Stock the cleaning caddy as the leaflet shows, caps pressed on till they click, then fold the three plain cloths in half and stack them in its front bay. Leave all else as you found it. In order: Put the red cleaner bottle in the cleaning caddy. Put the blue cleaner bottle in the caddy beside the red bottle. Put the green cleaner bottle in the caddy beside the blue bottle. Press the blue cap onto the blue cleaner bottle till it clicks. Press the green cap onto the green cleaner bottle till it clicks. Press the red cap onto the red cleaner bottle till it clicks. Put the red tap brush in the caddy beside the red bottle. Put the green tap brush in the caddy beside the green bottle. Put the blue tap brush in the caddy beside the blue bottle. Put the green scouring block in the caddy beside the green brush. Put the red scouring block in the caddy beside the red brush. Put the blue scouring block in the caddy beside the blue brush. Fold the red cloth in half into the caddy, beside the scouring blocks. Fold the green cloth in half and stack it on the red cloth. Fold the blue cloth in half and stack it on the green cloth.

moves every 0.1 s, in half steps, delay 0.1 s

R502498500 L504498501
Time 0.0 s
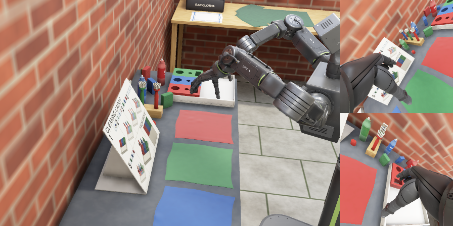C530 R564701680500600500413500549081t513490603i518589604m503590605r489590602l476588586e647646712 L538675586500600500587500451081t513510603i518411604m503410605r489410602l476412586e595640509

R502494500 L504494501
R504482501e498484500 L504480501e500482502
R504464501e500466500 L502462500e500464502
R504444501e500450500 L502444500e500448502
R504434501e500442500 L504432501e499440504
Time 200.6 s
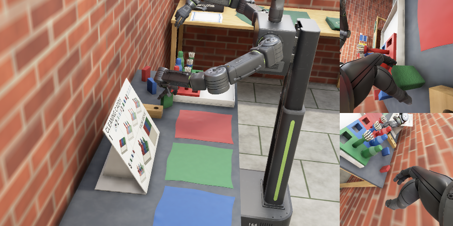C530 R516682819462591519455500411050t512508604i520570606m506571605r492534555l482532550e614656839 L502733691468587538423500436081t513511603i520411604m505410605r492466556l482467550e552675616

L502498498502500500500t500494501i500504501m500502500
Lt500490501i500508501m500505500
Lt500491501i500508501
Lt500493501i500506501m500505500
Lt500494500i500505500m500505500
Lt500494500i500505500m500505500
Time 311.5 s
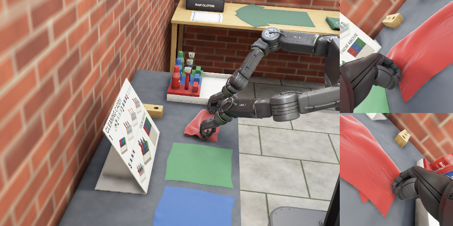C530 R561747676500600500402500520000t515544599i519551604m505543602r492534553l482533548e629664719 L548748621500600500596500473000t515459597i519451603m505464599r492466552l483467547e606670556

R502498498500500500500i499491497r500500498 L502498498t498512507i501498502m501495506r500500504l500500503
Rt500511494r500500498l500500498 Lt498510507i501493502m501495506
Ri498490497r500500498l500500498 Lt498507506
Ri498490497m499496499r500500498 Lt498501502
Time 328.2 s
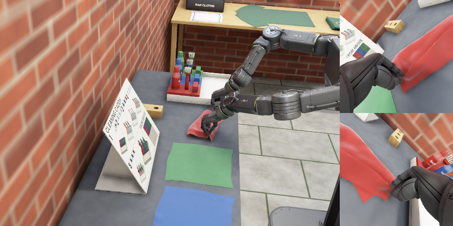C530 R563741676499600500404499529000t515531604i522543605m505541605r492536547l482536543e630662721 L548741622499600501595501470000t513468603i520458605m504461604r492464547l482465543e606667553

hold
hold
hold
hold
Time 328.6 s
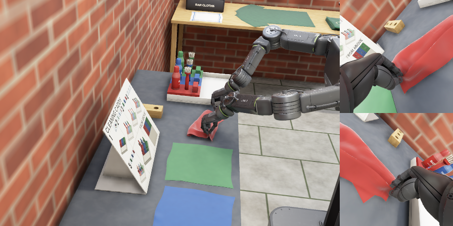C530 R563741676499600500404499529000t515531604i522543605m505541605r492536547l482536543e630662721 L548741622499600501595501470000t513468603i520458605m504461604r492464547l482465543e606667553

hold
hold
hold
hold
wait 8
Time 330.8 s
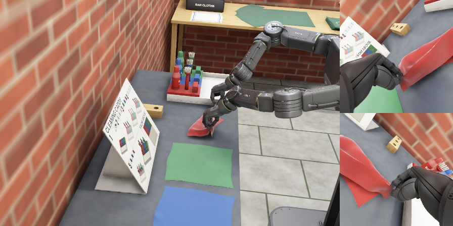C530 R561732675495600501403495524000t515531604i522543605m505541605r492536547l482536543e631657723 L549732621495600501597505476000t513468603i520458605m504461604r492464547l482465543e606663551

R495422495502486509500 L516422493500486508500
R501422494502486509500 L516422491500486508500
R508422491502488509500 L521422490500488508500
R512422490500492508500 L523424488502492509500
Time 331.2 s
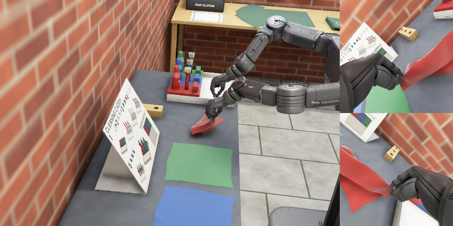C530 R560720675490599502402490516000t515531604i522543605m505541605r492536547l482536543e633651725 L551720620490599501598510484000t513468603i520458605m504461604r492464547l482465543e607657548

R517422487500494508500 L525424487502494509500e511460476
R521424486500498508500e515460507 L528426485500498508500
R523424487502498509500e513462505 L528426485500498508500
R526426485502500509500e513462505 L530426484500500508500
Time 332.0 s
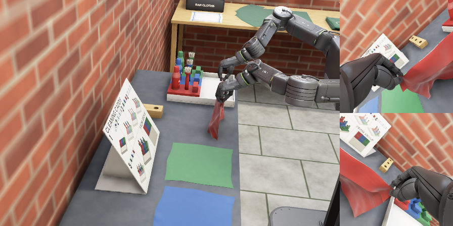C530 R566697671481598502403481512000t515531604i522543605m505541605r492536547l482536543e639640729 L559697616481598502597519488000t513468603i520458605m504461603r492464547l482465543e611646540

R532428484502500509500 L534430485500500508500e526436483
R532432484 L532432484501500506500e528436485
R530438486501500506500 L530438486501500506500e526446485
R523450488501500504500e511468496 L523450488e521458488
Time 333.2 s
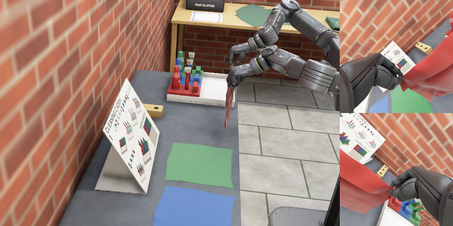C530 R573679667474597504404474512000t515531604i522543605m505541605r492536547l482536543e643630729 L566679612474597503596526488000t513468603i520458605m504461603r492464547l482465543e619630535

hold
hold
hold
hold
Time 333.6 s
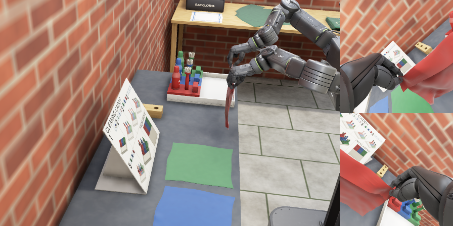C530 R573679667474597504404474512000t515531604i522543605m505541605r492536547l482536543e643630729 L566679612474597503596526488000t513468603i520458605m504461603r492464547l482465543e619630535

hold
hold
hold
hold
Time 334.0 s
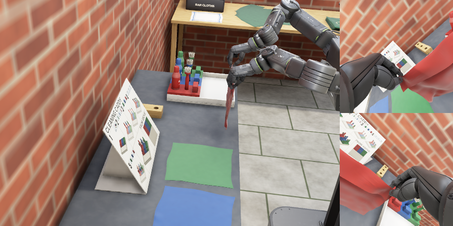C530 R573679667474597504404474512000t515531604i522543605m505541605r492536547l482536543e643630729 L566679612474597503596526488000t513468603i520458605m504461603r492464547l482465543e619630535

hold
hold
hold
hold
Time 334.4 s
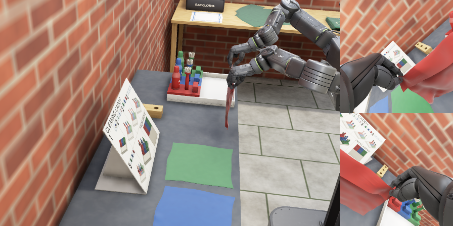C530 R573679667474597504404474512000t515531604i522543605m505541605r492536547l482536543e643630729 L566679612474597503596526488000t513468603i520458605m504461603r492464547l482465543e619630535

hold
hold
hold
hold
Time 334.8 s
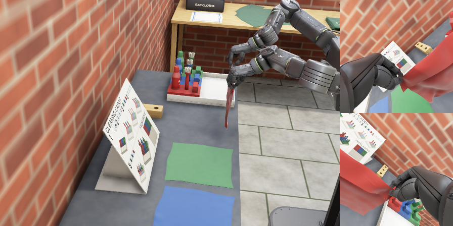C530 R573679667474597504404474512000t515531604i522543605m505541605r492536547l482536543e643630729 L566679612474597503596526488000t513468603i520458605m504461603r492464547l482465543e619630535

hold
hold
hold
hold
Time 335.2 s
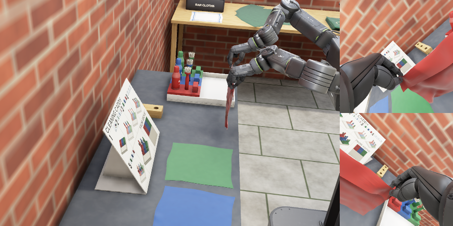C530 R573679667474597504404474512000t515531604i522543605m505541605r492536547l482536543e643630729 L566679612474597503596526488000t513468603i520458605m504461603r492464547l482465543e619630535

hold
hold
hold
hold
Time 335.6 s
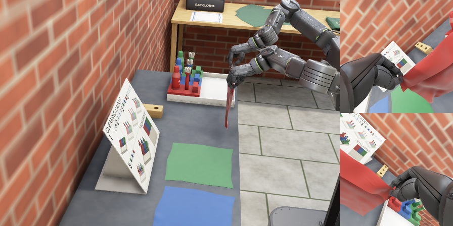C530 R573679667474597504404474512000t515531604i522543605m505541605r492536547l482536543e643630729 L566679612474597503596526488000t513468603i520458605m504461603r492464547l482465543e619630535

hold
hold
hold
hold
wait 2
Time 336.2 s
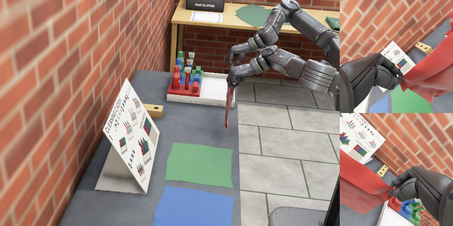C530 R573679667474597504404474512000t515531604i522543605m505541605r492536547l482536543e643630729 L566679612474597503596526488000t513468603i520458605m504461603r492464547l482465543e619630535

hold
hold
hold
hold
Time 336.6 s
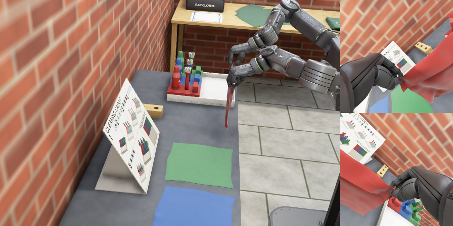C530 R573679667474597504404474512000t515531604i522543605m505541605r492536547l482536543e643630729 L566679612474597503596526488000t513468603i520458605m504461603r492464547l482465543e619630535

hold
hold
hold
hold
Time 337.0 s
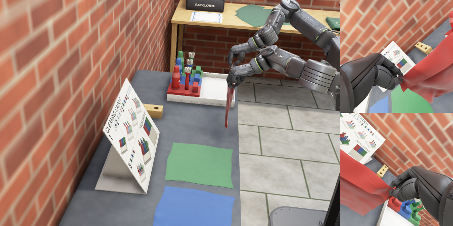C530 R573679667474597504404474512000t515531604i522543605m505541605r492536547l482536543e643630729 L566679612474597503596526488000t513468603i520458605m504461603r492464547l482465543e619630535

hold
hold
hold
hold
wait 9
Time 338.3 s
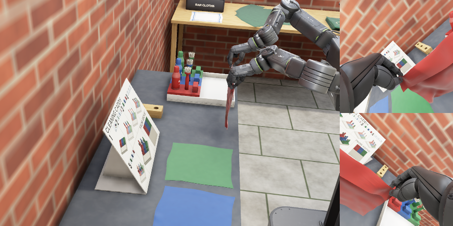C530 R573679667474597504404474512000t515531604i522543605m505541605r492536547l482536543e643630729 L566679612474597503596526488000t513468603i520458605m504461603r492464547l482465543e619630535

hold
hold
hold
hold
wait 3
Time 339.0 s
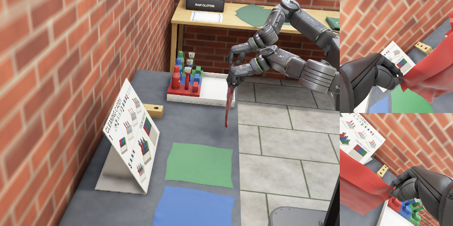C530 R573679667474597504404474512000t515531604i522543605m505541605r492536547l482536543e643630729 L566679612474597503596526488000t513468603i520458605m504461603r492464547l482465543e619630535

hold
hold
hold
hold
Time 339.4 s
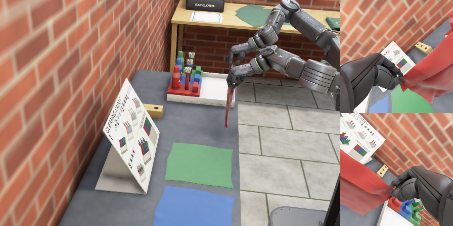C530 R573679667474597504404474512000t515531604i522543605m505541605r492536547l482536543e643630729 L566679612474597503596526488000t513468603i520458605m504461603r492464547l482465543e619630535

hold
hold
hold
hold
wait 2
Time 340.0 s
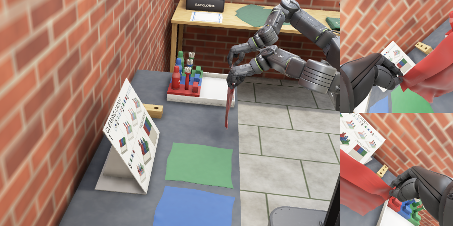C530 R573679667474597504404474512000t515531604i522543605m505541605r492536547l482536543e643630729 L566679612474597503596526488000t513468603i520458605m504461603r492464547l482465543e619630535

hold
hold
hold
hold
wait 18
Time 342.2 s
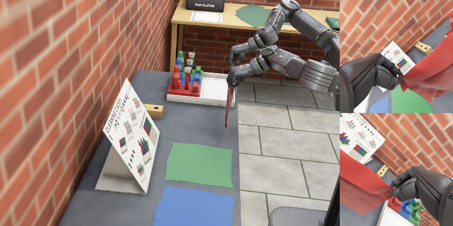C530 R573679667474597504404474512000t515531604i522543605m505541605r492536547l482536543e643630729 L566679612474597503596526488000t513468603i520458605m504461603r492464547l482465543e619630535

hold
hold
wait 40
Rm498485491
hold
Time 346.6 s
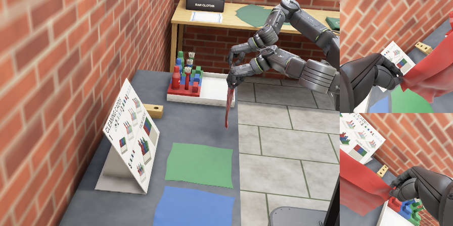C530 R573679667474597504404474512000t515531604i522543606m505541605r492536547l482536543e643630729 L566679612474597503596526488000t513468603i520458605m504461603r492464547l482465543e619630535

hold
hold
Rt502529485i494485493
hold
hold
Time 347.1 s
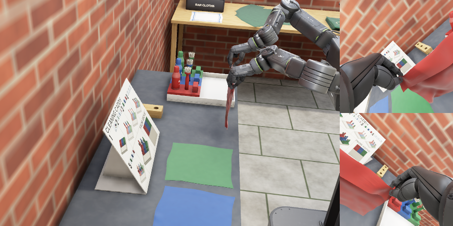C530 R573679667474597504404474512000t515531604i521543605m506541606r492536547l482536543e643630729 L566679612474597503596526488000t513468603i520458605m504461603r492464547l482465543e619630535

hold
Ri498484492
hold
B500499500
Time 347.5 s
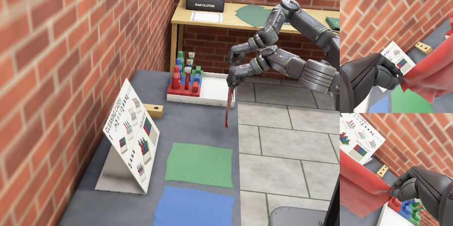C530 R573679667474597504404474512000t514531604i518544606m506541606r492536547l482536543e643630729 L566679612474597503596526488000t513468603i520458605m504461603r492464547l482465543e619630535

B500493500
B500484500
B500475500
L504496511 B500466500
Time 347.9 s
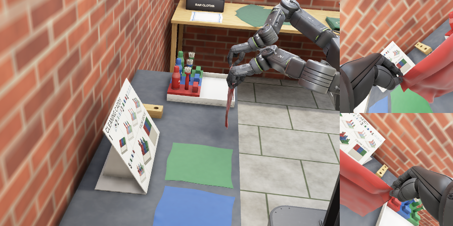C530 R574679668474597504404474512000t514531604i519543605m506541606r492536547l482536543e644630732 L566679614474597503596526488000t513468603i520458605m504461603r492464547l482465543e619630538

B500457500
B501450501
B501444501
B500439500
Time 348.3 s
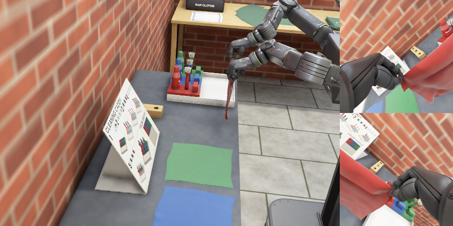C530 R576679686474597504404474512000t514531604i519544605m506541606r492536547l482536543e646630749 L569679631474597503596526488000t513468603i520458605m504461603r492464547l482465543e621630555

B500435500
B500432500
B501431501
B501432501
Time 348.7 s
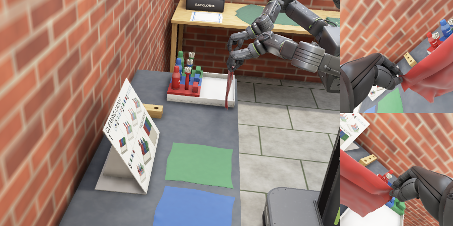C530 R579679712474597504404474512000t514531604i519544605m506541606r492536547l482536543e649630775 L572679658474597503596526488000t513468603i520458605m504461603r492464547l482465543e625630581

B500434500
B500437500
B500441500
B500447500
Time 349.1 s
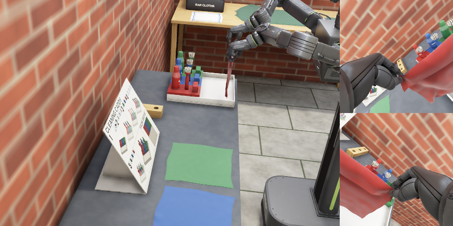C530 R582679741474597503404474512000t514531604i519544605m506541606r492536547l482536543e652630803 L575679686474597502596526488000t513468603i520458605m504461603r492464547l482465543e628630608

B500453500
L501500494502500500500 B501461501
B501470501
B500479500
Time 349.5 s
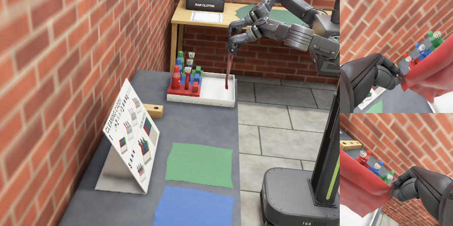C530 R584679761474597503404474512000t514531604i519543605m506541606r492536547l482536543e654630822 L577679706474597502596526488000t513468603i520458605m504461603r492464547l482465543e630630628

B500489500
hold
hold
hold
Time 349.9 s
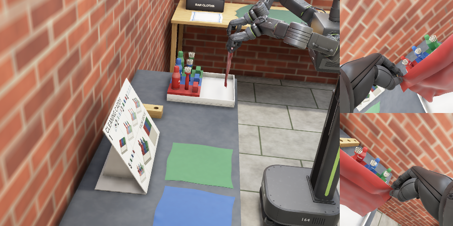C530 R585679766474597503404474512000t514531604i519544605m506541606r492536547l482536543e654630828 L578679711474597503596526489000t513468603i520458605m504461603r492464547l482465543e631630633

hold
hold
hold
hold
